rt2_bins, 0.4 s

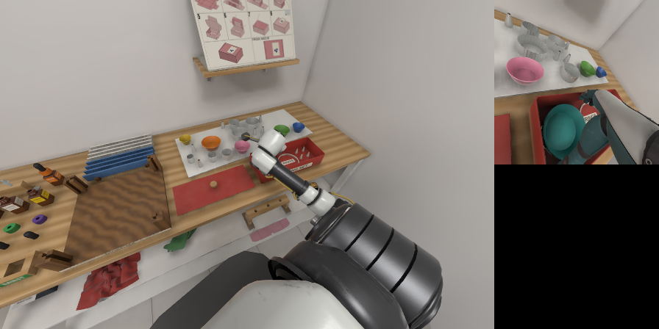R 397 -464 66, 2 0 -100, 49 -87 1, 96, tips 15 -22 118, 21 115 119, 4 116 120, -12 116 116, -28 113 96. Base. Camera 66 -55 608, 51 -43 -75, -63 -78 2

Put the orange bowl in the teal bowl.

0 127 128 147 128 128 128 0 128 128 127 128 129 128 128 128 128 128 128 128 128 128 128 128 128 128
